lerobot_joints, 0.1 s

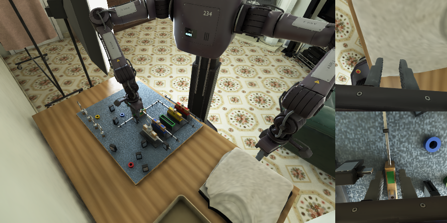R joints 82 45 -118 102 -58 -13 -19, 409 -212 796, 0 -1 -100, -28 -96 0, 27. L joints 113 75 -129 99 -72 3 -9, 427 431 926, 0 0 -100, 85 -53 0, 28. Torso joints 772. Base. Camera 913 281 1542, -60 -34 -73, -49 87 0
{"right_j1.pos": 81.7, "right_j2.pos": 45.3, "right_j3.pos": -117.9, "right_j4.pos": 102.3, "right_j5.pos": -57.9, "right_j6.pos": -13.0, "right_j7.pos": -18.9, "right_grip.pos": 25, "left_j1.pos": 112.7, "left_j2.pos": 74.7, "left_j3.pos": -129.0, "left_j4.pos": 99.1, "left_j5.pos": -72.1, "left_j6.pos": 3.2, "left_j7.pos": -9.1, "left_grip.pos": 26, "t1.pos": 772.3, "forward.pos": 0.0, "left.pos": 0.0, "turn_left.pos": 0.0}

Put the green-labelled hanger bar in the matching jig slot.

{"right_j1.pos": 81.8, "right_j2.pos": 45.3, "right_j3.pos": -117.8, "right_j4.pos": 102.1, "right_j5.pos": -57.9, "right_j6.pos": -12.3, "right_j7.pos": -19.2, "right_grip.pos": 0, "left_j1.pos": 112.7, "left_j2.pos": 74.7, "left_j3.pos": -129.0, "left_j4.pos": 99.1, "left_j5.pos": -72.1, "left_j6.pos": 3.2, "left_j7.pos": -9.1, "left_grip.pos": 26, "t1.pos": 772.3, "forward.pos": 0.0, "left.pos": 0.0, "turn_left.pos": 0.0}
